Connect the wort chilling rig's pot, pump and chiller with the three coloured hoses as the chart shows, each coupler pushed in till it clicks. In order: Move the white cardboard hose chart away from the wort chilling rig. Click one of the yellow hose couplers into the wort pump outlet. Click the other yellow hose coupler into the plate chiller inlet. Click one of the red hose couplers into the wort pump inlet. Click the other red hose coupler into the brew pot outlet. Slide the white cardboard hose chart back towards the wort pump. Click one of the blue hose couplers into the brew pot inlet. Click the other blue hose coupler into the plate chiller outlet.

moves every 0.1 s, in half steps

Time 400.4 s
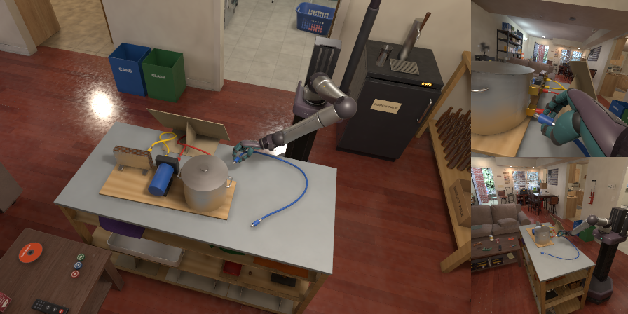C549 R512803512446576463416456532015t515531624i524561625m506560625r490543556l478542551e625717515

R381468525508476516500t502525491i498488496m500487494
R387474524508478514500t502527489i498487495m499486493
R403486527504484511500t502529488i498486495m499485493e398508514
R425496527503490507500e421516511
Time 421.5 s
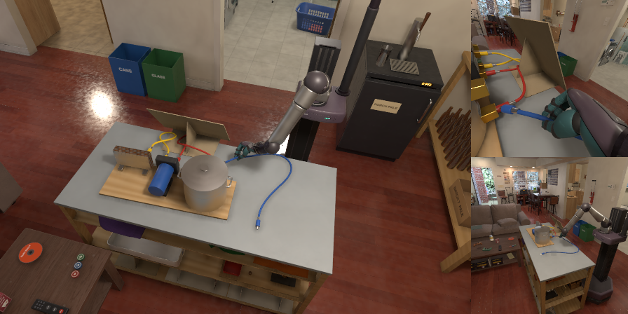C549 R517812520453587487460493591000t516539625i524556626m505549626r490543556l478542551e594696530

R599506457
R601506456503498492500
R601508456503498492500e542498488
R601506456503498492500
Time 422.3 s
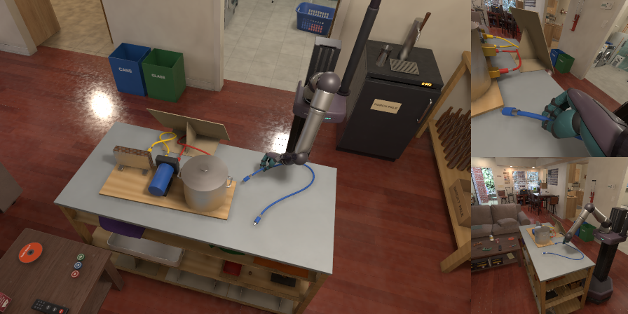C549 R551815504461591488456493590000t516539625i524556626m505549626r490543556l478542551e607696526

R572536470
R554550479502500495500
R534558487e514548471
R519558493
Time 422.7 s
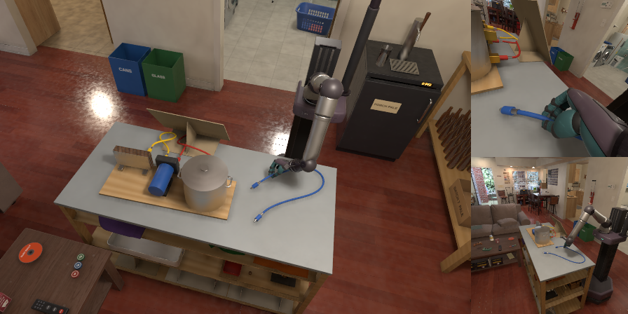C549 R561822499464593489456493589000t516539625i524556626m505549626r490543556l478542551e609701522

R507550497
R501538502
R499524503
hold
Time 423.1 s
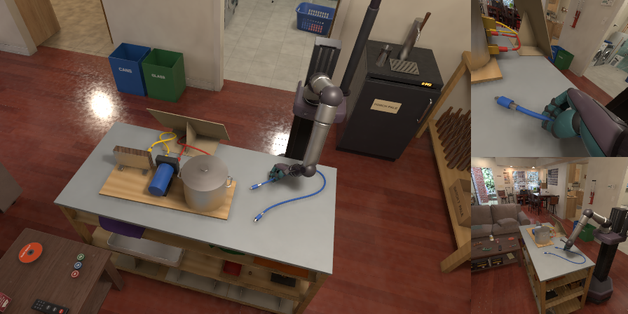C549 R562830499464593489456493589000t516539625i524556626m505549626r490543556l478542551e610707519

hold
hold
hold
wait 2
R498498501
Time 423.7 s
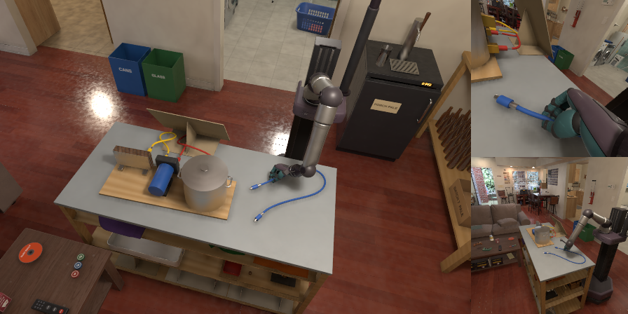C549 R562830499464593489456493589000t516539625i524556626m505549626r490543556l478542551e610708519

hold
hold
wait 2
R499500503t501522491i497489496m500490494r500500501
Rt500507496i499499498m501503497r500500503l501498502
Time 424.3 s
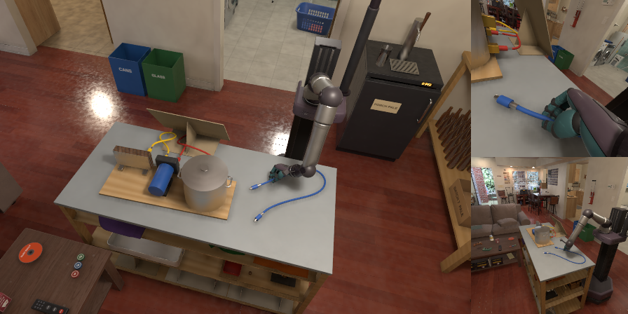C549 R562830499464593489456493589000t516539625i524556626m505549626r490542556l478542551e610708519

Rt499490499i499511499m501517499r500498508l500499504
Rt499484499i500514499m501520499r500498506l500498505
Rt499481501i500515500m501520501r500499503l500499504
Rt500489500i500508500m500509500r500500502l500500502
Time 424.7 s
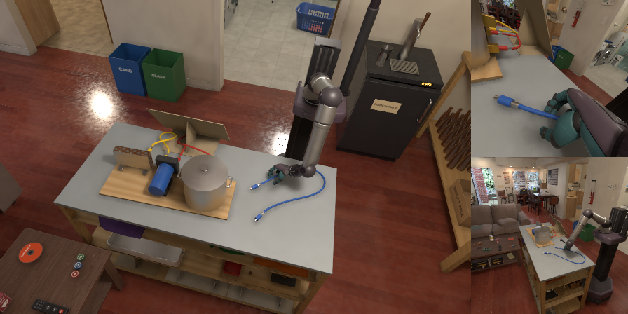C549 R562830499464593489456493589033t515523624i524571625m506571625r490541563l478539556e610708519

Rt500496500i500502500r500500502l501500502
Rm500499500r500499503
Rr500500502l500500502
Rt500501500l500500502
Rr500500501
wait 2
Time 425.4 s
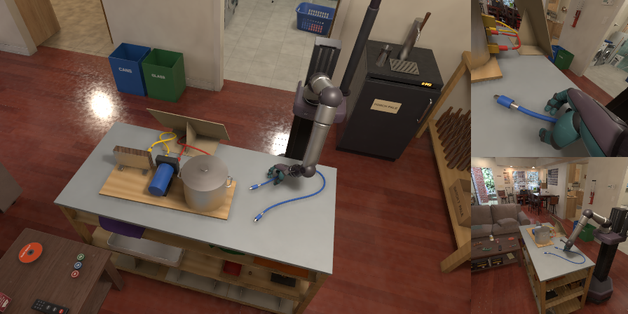C549 R562830499464593489456493589034t515522624i524571625m506571625r490540566l478539560e610708519

hold
R498492501
R496480500
R490466497
R482450492
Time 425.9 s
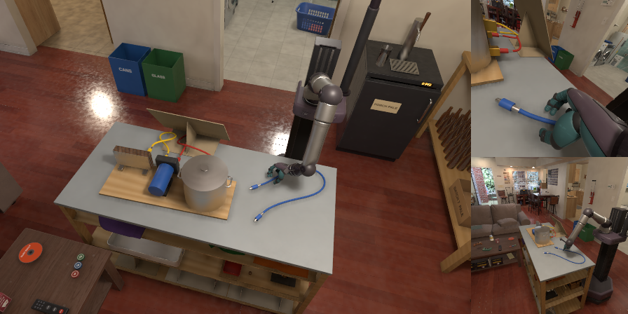C549 R561827498464593489456493589034t515522624i524571625m506571625r490540566l478539560e610706520

R468448484
R451454472
R436468463
R425480456
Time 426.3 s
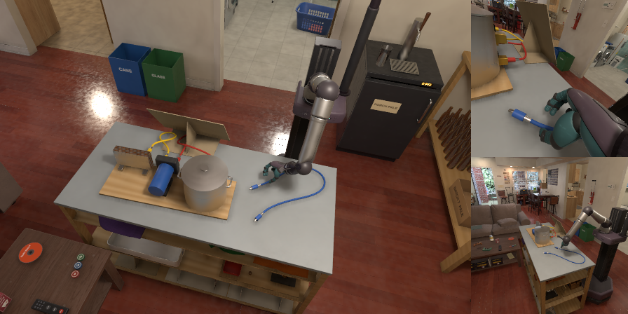C549 R553820493464593489456493589034t515522624i524571625m506571625r490540566l478539560e606703522

R428488459498502501500
R439494466e477528490
R458496475e486522492
R478498487
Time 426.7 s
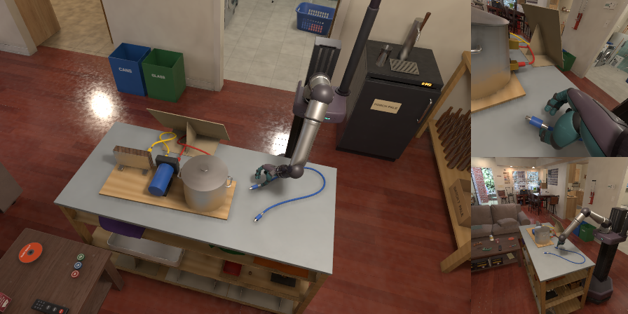C549 R544819488464593489456493590034t515522624i524571625m506571625r490540566l478539560e601706521

R490498495
hold
hold
hold
R491516504501502502500
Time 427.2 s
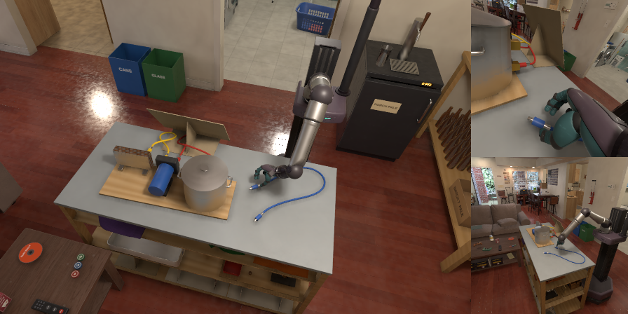C549 R543819487464593489456494590034t515522624i524571625m506571625r490540566l478539560e600707521

R481532505
R476544505501504502500
R478544504
R486540503500502500500
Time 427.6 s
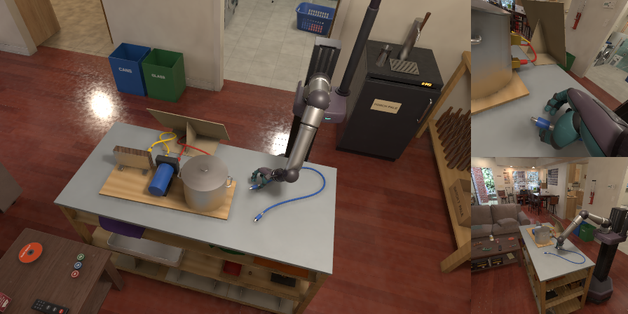C549 R539826488463592490458493591034t515522624i524571625m506571625r490540566l478539560e598713519

R493536505
R497530503
R499522503
R501514502
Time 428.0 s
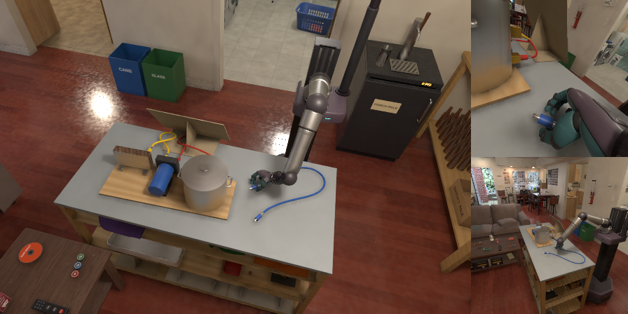C549 R539831488463592491458492591034t515522624i524571625m506571625r490540566l478539560e597717518

R501506502
hold
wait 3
Rt500503500i500496500m500495500
hold
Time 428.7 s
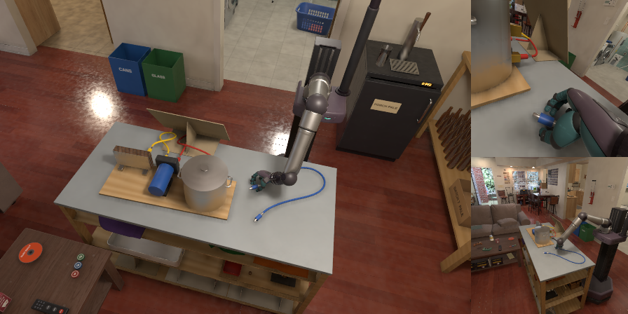C549 R539831488463592490458493591031t515524624i524570625m506569625r490540566l478539560e597718518

R499498503t500504500i500496500m500495500
Rt500503500i500496500m500495500
Rt500503500i500496500
Rt500503500i500496500m500495500
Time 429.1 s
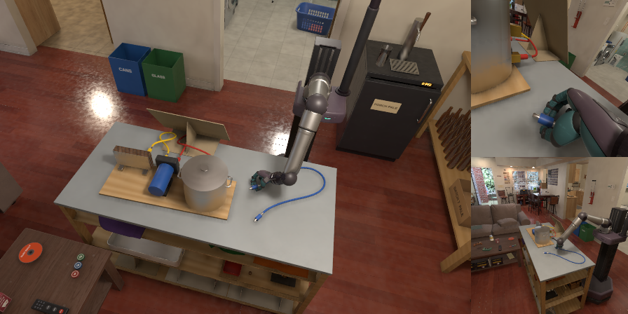C549 R539831488463592491458493591022t516527624i524565625m506563625r490540566l478539560e597718518

Rt500503500i500496500m500495500
Rt499503500i500496500m500495500
Rt499499500i500496500m499500500
Ri500495500m500501500
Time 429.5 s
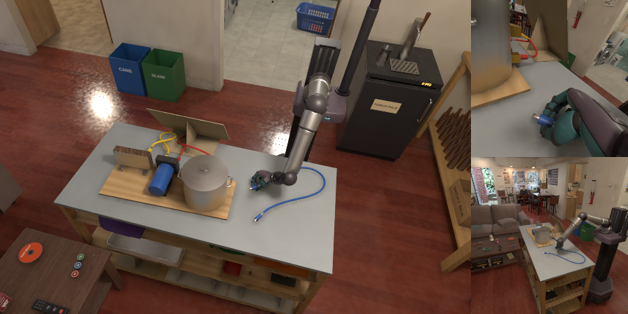C549 R539831488463592491458492591019t515527624i524561625m506561626r490540566l478539560e597718518

Rt500506499i500498500m500496499
Rt502519495i499494498m500491497r500500498l501500498
Rt503529490i498490496m499486494r500500497
Rt503531487i497486494m499485492l501500497
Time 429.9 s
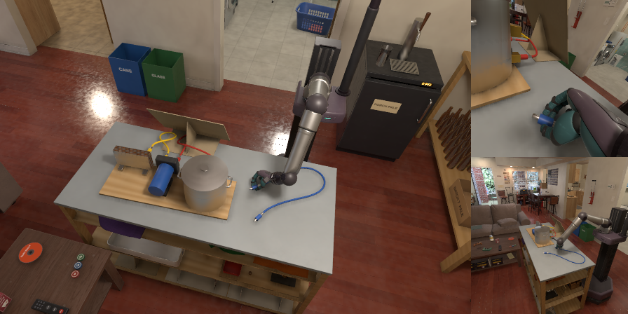C549 R539831488463592491458493591015t515530624i524560625m506560626r490540564l479539558e597718518

Rt503531488i497485494m499483492r500500497
Rt503530488r500500497l500500498
Rr500500497l500500498
Rr500500497l500500498
hold
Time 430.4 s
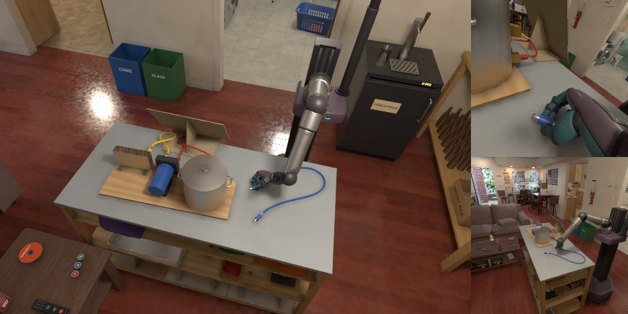C549 R539831488463592491458493591014t515530624i524559625m508560625r490540560l479539555e597718518

Rr500501497l500501498
hold
hold
R499480503r500501498l500501498
R497462503500498500500
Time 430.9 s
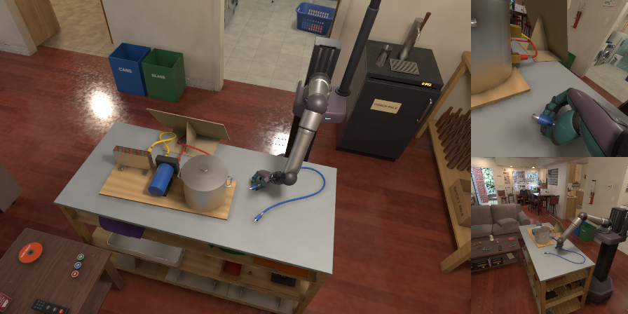C549 R539830488463592490458493591014t515530624i524559625m508560625r490541557l478541552e597717518

R483442517503490503500
R469436536505478509500r499501499l500501499e518442519
R455438556510468513500e525438520
R450446569510460515500e531442520
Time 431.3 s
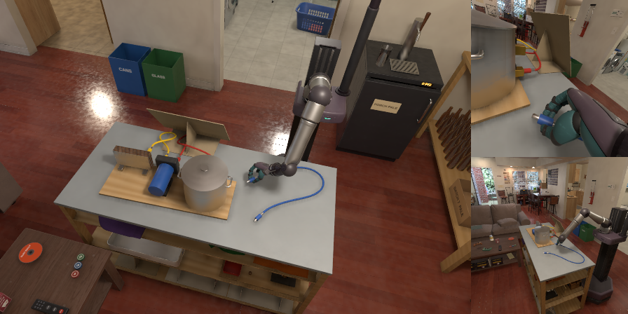C549 R533820494460591489447487584014t515530624i524559625m508560625r490542556l478542551e599708521

R447454579513458516500e531450518
R443456580513456516500e534458515
R439456575513456516500e534470510
R432456567513456516500
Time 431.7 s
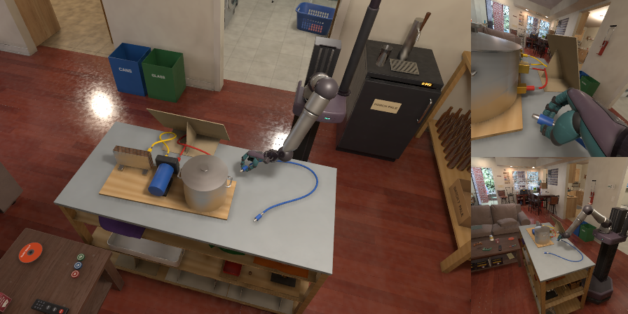C549 R523812506455588484430476567014t516530624i524559625m508559625r490542556l478542551e604700524

R422458554513456516500
R413456540513456516500
R406456530513456516500
R404456524513456516500
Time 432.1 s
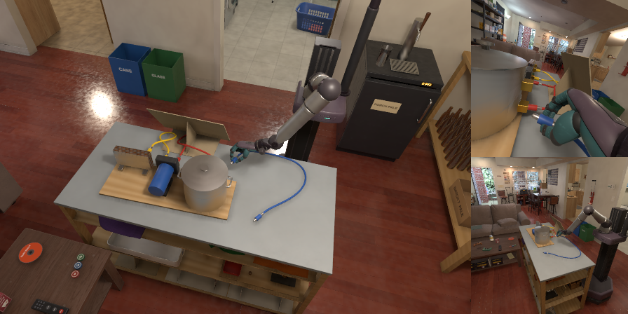C549 R508805513451585479418464545014t516530624i524559625m508559625r490542556l478542551e607700523

R404458522513458516500
R405462522512460515500
R412474523510466513500
R421488522505474509500
